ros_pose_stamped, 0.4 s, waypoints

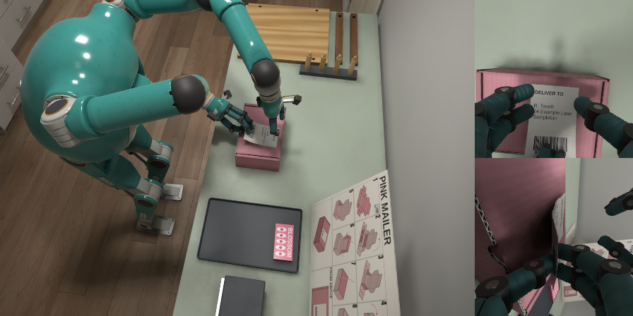R 504 -36 106, 85 -30 -42, 44 -1 90, 0, tips 0 -5 144, 12 7 146, -12 6 146. L 599 -37 154, 19 6 -98, 1 -100 -6, 40, tips 0 29 145, 12 -28 147, -12 -28 147. Base. Camera 608 -721 1095, -10 50 -86, 99 15 -3
right_pose: {position: {x: 0.5039, y: -0.0363, z: 0.1056}, orientation: {x: 0.653, y: 0.535, z: 0.280, w: 0.458}}
right_gripper: {position: 0.0000}
right_thumb: {thumb_x: 0.0000, thumb_y: -0.0047, thumb_z: 0.1437}
right_index: {index_x: 0.0115, index_y: 0.0069, index_z: 0.1459}
right_middle: {middle_x: -0.0115, middle_y: 0.0060, middle_z: 0.1459}
left_pose: {position: {x: 0.5994, y: -0.0369, z: 0.1541}, orientation: {x: -0.995, y: -0.004, z: -0.093, w: 0.028}}
left_gripper: {position: 0.0400}
left_thumb: {thumb_x: 0.0000, thumb_y: 0.0293, thumb_z: 0.1455}
left_index: {index_x: 0.0115, index_y: -0.0278, index_z: 0.1468}
left_middle: {middle_x: -0.0115, middle_y: -0.0279, middle_z: 0.1466}
base: {forward: 0.0000, left: 0.0000, turn_left: 0.000}

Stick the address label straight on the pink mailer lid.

right_pose: {position: {x: 0.5075, y: -0.0325, z: 0.1054}, orientation: {x: 0.652, y: 0.535, z: 0.279, w: 0.458}}
right_thumb: {thumb_x: 0.0000, thumb_y: 0.0164, thumb_z: 0.1316}
right_index: {index_x: 0.0115, index_y: -0.0131, index_z: 0.1350}
right_middle: {middle_x: -0.0115, middle_y: -0.0154, middle_z: 0.1335}
left_pose: {position: {x: 0.5891, y: -0.0366, z: 0.1160}, orientation: {x: -0.998, y: 0.003, z: -0.053, w: 0.020}}
left_gripper: {position: 0.0405}
left_thumb: {thumb_x: 0.0000, thumb_y: 0.0297, thumb_z: 0.1461}
left_index: {index_x: 0.0115, index_y: -0.0284, index_z: 0.1469}
left_middle: {middle_x: -0.0115, middle_y: -0.0278, middle_z: 0.1467}
base: {forward: -0.0004, left: 0.0002, turn_left: 0.000}
